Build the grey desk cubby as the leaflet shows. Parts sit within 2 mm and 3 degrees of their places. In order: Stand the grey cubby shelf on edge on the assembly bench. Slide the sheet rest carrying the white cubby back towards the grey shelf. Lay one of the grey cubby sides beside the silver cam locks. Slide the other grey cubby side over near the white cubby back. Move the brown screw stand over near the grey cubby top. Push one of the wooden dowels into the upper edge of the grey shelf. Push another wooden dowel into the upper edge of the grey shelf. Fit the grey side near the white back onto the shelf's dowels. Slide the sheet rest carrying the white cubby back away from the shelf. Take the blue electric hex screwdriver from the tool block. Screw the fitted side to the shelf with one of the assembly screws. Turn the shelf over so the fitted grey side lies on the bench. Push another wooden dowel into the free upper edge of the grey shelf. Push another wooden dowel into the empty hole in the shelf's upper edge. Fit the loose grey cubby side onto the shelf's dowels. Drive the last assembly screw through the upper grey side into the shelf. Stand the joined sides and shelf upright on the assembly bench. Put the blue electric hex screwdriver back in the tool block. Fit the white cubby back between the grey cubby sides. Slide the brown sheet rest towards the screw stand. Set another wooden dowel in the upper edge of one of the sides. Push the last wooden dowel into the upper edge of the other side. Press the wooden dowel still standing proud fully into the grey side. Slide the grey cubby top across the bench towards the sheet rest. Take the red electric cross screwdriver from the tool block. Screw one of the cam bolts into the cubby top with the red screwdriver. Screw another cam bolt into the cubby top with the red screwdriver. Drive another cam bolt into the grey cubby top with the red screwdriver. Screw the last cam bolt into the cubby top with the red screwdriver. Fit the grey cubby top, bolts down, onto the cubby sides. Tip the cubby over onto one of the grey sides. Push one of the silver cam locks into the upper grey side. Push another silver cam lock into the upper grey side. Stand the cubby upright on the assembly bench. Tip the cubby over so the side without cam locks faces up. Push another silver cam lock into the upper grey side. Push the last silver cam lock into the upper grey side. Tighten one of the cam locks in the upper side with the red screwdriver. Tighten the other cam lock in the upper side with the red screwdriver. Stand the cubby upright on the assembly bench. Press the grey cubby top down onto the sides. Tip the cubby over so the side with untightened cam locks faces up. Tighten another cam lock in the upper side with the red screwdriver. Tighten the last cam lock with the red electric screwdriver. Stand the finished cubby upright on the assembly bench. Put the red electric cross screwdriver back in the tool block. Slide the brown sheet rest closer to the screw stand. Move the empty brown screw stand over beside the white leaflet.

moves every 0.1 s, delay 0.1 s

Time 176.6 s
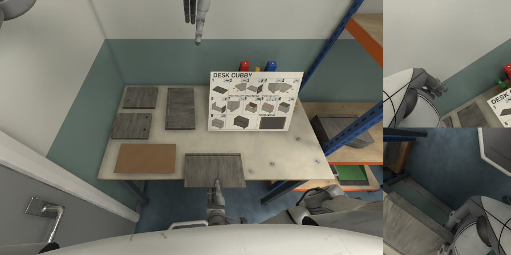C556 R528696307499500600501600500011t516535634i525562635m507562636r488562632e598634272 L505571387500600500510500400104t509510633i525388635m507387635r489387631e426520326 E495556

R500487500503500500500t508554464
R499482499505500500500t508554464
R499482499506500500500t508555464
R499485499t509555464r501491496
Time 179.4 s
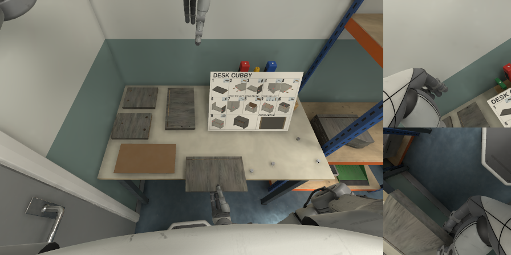C556 R529696301486499599503600501014t516534634i525565636m507565637r489564632e602632272 L505571387500600500510500400104t509510633i525388635m507387635r489387631e426520326 E495556

Ri500500499m500500499r500500499
Rt500498499i500502499m500502499r500503500
Rt499495499i499506499m499508498r500508499
Rt499492500i499511499m499511498r500511500
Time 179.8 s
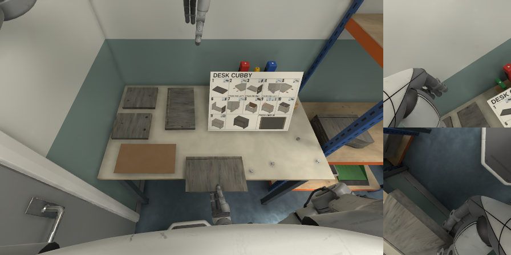C556 R529696301486500599503600501018t516532633i525567635m508566636r489566632e602632272 L505571387500600500510500400104t509510633i525388635m507387635r489387631e426520326 E495556

Rt499492501i500511500m499510499r500510500
Rt499496501i500506500
Ri500501501m500501501
hold
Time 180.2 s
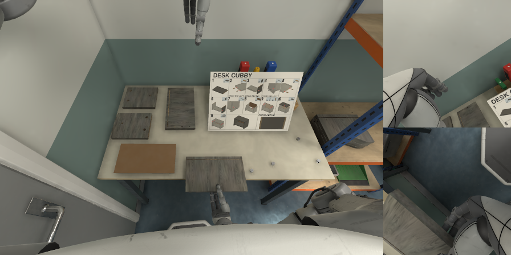C556 R529696301486500599503600501036t514524634i525577635m507577635r489577632e602632272 L505571387500600500510500400104t509510633i525388635m507387635r489387631e426520326 E495556

hold
R498500503500503501500
R497500508500505501500
R496500510500506501500
R496499511501507502500
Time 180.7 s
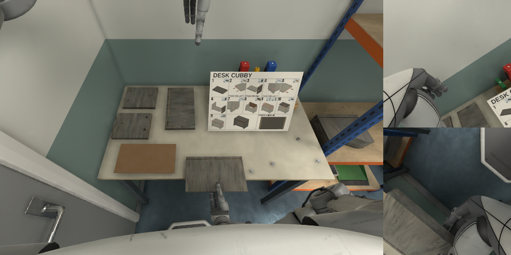C556 R529697303490500600502600501036t514524634i525577636m507577636r489577632e601632272 L505571387500600500510500400104t509510633i525388635m507387635r489387631e426520327 E495556

R496499510500507502500
R497499509500506502500
R498500505
hold
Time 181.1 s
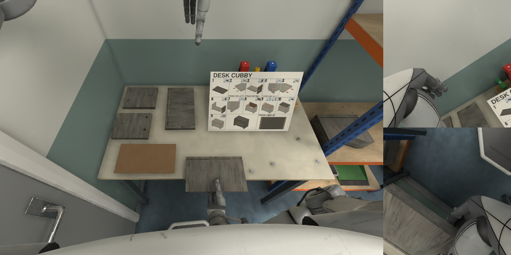C556 R528697307499499600499600501036t514524634i525577636m507577636r489577632e598634272 L505571387500600500510500400104t509510633i525388635m507387635r489387631e426520326 E495556

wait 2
Rt501503500i500496500m500496500r500496500
R499499499t501505500i500494500m500494500r500494500
Ri500494500m500494500
Rt501504501i500494500m500494500r500494500
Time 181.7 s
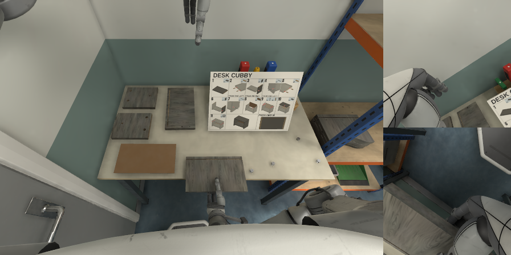C556 R528697307499499600499600501030t515527634i525573636m507573636r489574632e598634272 L505571387500600500510500400104t509510633i525388635m507387635r489387631e426520326 E495556

Rt500503501i500494500m500494500r500494500
Rt501504500i500494500m500494500r500494500
Rt501506500i500494500m500494500r500494500
Rt501506500i500494500m500494500r500494500
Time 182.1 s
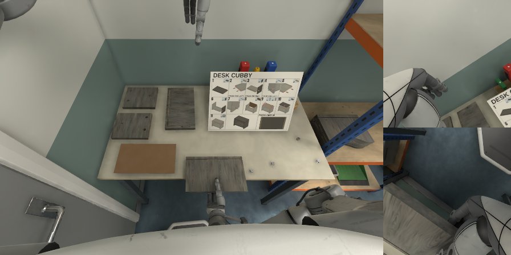C556 R528697307499499600499600501018t515531635i525566636m507566636r489567632e598634272 L505571387500600500510500400104t509510633i525388635m507387635r489387631e426520326 E495556

Rt500501499m500499499r500494500
Rt502524491i498487494m499493496r500496498
Rt506545476i496475487m499486492r500492497
Rt510558462i494467480m499481490r500489495
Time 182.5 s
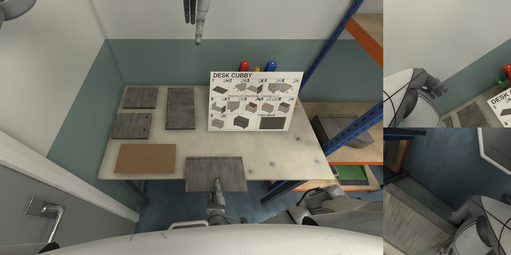C556 R528697307499499600499600501014t516533634i525562636m507563635r489563632e598634272 L505571387500600500510500400104t509510633i525388635m507387635r489387631e426520326 E495556

Rt509556463r500490496
Rt509555463
Rt509555463
Rt509555463
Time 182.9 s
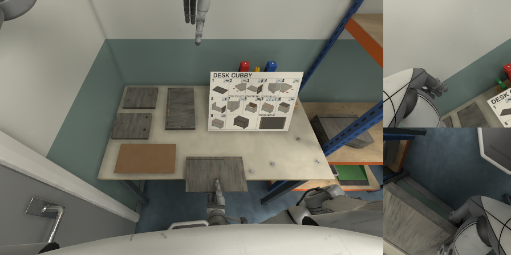C556 R528697308499499600499600501011t516535634i525562635m509562635r489563632e598634272 L505571387500600500510500400104t509510633i525388635m507387635r489387631e426520326 E495556

Rt509555463
R500495499501500500500t509555463
R500488499504500500500t509555463
R499482499505500500500t509555463e500498505
R498481499505500500500t509555463
R499484500504500500500t509555463
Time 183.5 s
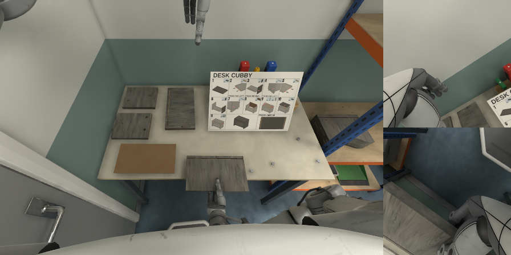C556 R528693307499496600499600504011t516535634i525562635m509563635r489563632e598634272 L505571387500600500510500400104t509510633i525388635m507387635r489387631e426520326 E495556

Rt509555463
Rt509555463
Rt509555463
R499498499502500500500t509555463m496481490r500489495
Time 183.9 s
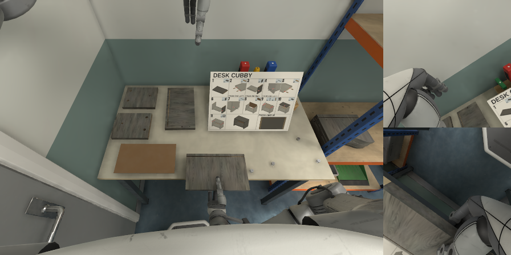C556 R528689307499493600499600507011t516535634i525562635m509563635r489563632e599633273 L505571387500600500510500400104t509510633i525388635m507387635r489387631e426520326 E495556

Rt509555463
Rt509555463
R501494501500500502500t509555463r500490496
R505485504500499507500t509555463
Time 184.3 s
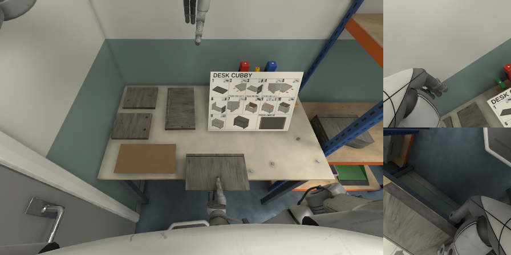C556 R528689307499492600499600508011t516535634i525562635m509562635r489563631e599633273 L505571387500600500510500400104t509510633i525388635m507387635r489387631e426520326 E495556

R508476508500498511500t509555463
R510472509499498514500t509555463
R511471509499498514500t510555463
R511471510499498514500t510555463
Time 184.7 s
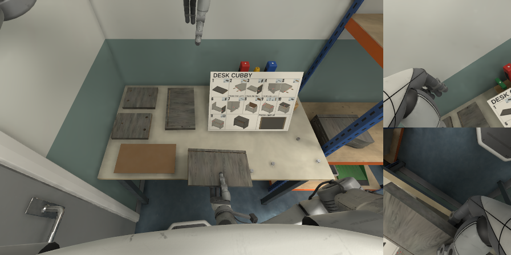C556 R531681310498495600485599505011t516535634i525562635m509562635r489563631e607627276 L505571387500600500510500400104t509510633i525388635m507387635r489387631e426520326 E495556

R510471510499497514500t510555463i494468482e528472513
R510471509499497515500t510555463e528470512
R510471509499498515500t510555463e527470510
R511472510499498515500t510555463
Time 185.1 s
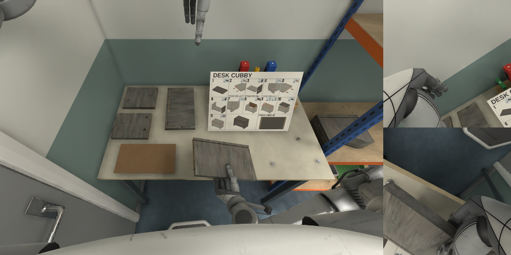C556 R535670315496498600465594501011t516535634i525562635m509563635r490563632e619616280 L504571387500600500510500400104t509510633i525388635m507387635r489387631e426520326 E495556

R511475510500498514500t510555463
R511480509500497514500t510555463
R510484509499497514500t510555463
R510486509499497514500t510555463
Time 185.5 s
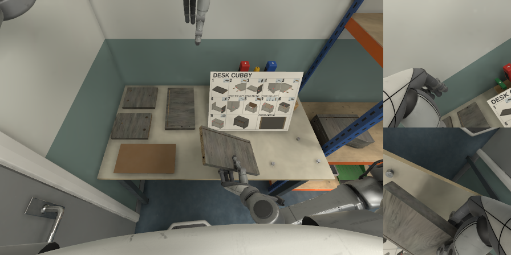C556 R539661319493499600446584497011t516535634i525562635m509563635r490563632e629604281 L504571387500600500510500400104t509510633i525388635m507387635r489387631e426520326 E495556

R510488510499498515500t510555463
R511489510499498515500t510555463
R511488510499498514500t510555463r500489495
R511488510499498514500t510555463e512474502
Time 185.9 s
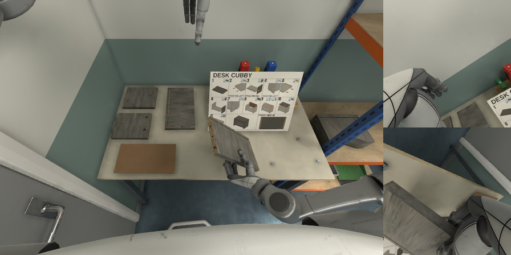C556 R544656323490501600430571492011t516535634i525562635m509563635r490563632e637593281 L504571387500600500510500400104t509510633i525388635m507387635r489387631e426520326 E495556

R510489510499498514500t510555463
R510490510499497515500t510555463r499489495
R511493510499497515500t510555463
R513498511499497516500t510555463
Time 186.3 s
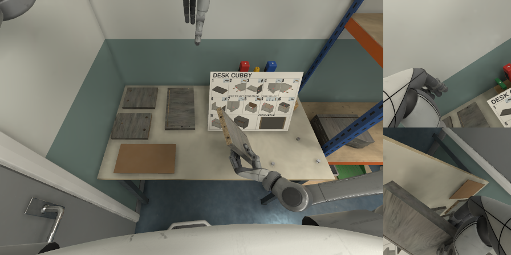C556 R548652327487501599417554488011t516535634i525562635m509563635r490563632e641583281 L504571387500600500510500400104t509510633i525388635m507387635r489387631e426520326 E495556

R513503511499497517500t510555463
R513506512498497518500t510555463
R513507513498497519500t510555463
R513507512498498518500t510555463
